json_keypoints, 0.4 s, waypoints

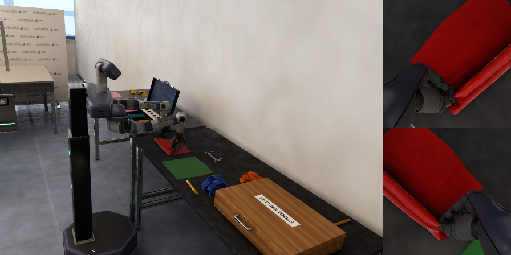R 497 -75 894, -59 -3 -80, 78 21 -59, 0, tips 15 42 125, 22 52 126, 4 51 126, -13 47 122, -27 49 109. L 488 136 894, -60 -3 -80, -80 14 59, 0, tips 16 -42 125, 22 -54 127, 3 -45 124, -12 -47 122, -28 -49 109. Base. Camera -304 -1887 1799, 43 83 -35, 90 -43 8
{"right": {"points": [568.6, -71.6, 991.0, 489.5, -77.1, 900.3, 505.2, -73.0, 888.6], "thumb": [14.6, 42.0, 124.8], "index": [22.0, 51.7, 126.1], "middle": [4.1, 50.7, 125.6], "ring": [-12.6, 47.4, 121.8], "little": [-27.2, 48.6, 109.1]}, "left": {"points": [560.3, 139.5, 990.3, 480.5, 137.5, 900.2, 496.4, 134.7, 888.4], "thumb": [16.2, -42.3, 124.7], "index": [22.1, -53.6, 126.6], "middle": [2.9, -45.4, 124.4], "ring": [-12.4, -47.2, 121.9], "little": [-27.5, -48.8, 109.3]}, "base": [0.0, 0.0, 0.000]}

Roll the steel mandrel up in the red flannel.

{"right": {"points": [585.1, -72.4, 976.5, 498.2, -77.6, 893.2, 512.8, -73.5, 880.2], "thumb": [19.0, 75.7, 107.3], "index": [18.5, 30.8, 115.8], "middle": [4.8, 41.0, 120.7], "ring": [-12.6, 48.1, 121.8], "little": [-27.2, 48.5, 109.1]}, "left": {"points": [578.3, 139.4, 974.9, 489.8, 137.2, 893.2, 504.9, 134.3, 879.5], "thumb": [18.9, -75.2, 107.5], "index": [19.3, -33.0, 117.3], "middle": [4.8, -38.7, 120.3], "ring": [-12.4, -47.5, 121.9], "little": [-27.5, -49.1, 109.3]}, "base": [0.0, -0.2, 0.000]}
